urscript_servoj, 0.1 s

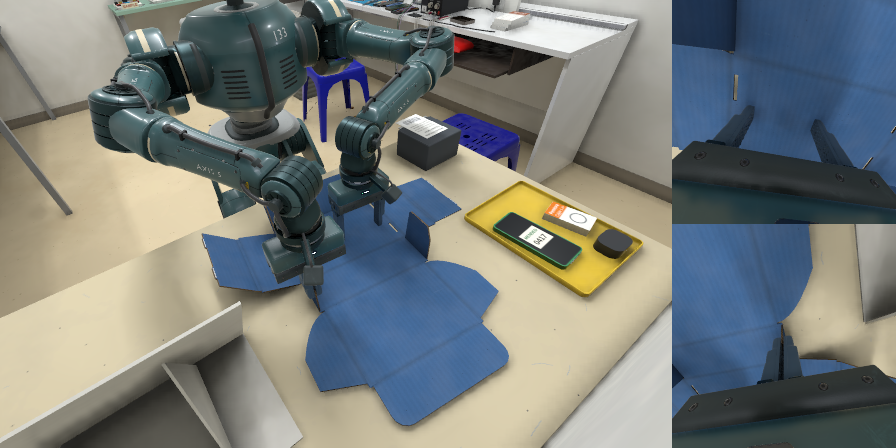R joints 98 14 -108 53 107 -81 37, 605 -120 54, 1 1 -100, -1 -100 -1, 3. L joints 93 18 -101 86 93 -80 66, 483 43 15, 0 0 -100, -1 -100 0, 80. Torso joints 246. Base. Camera 942 -224 518, -67 31 -68, 47 88 -7
servoj([1.7105, 0.2384, -1.8908, 0.9167, 1.8603, -1.4187, 0.6469]) # right
rq_move(249) # right
servoj([1.6197, 0.3193, -1.7629, 1.4982, 1.6307, -1.3981, 1.1548]) # left
rq_move(70) # left
set_torso([0.246])
set_base([0.000, 0.000, 0.0000])

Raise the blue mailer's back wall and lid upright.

servoj([1.7508, 0.2938, -1.8902, 1.0469, 1.8472, -1.4185, 0.7177]) # right
rq_move(244) # right
servoj([1.5987, 0.3155, -1.7759, 1.4877, 1.6191, -1.3794, 1.1471]) # left
rq_move(69) # left
set_base([0.000, 0.000, 0.0003])
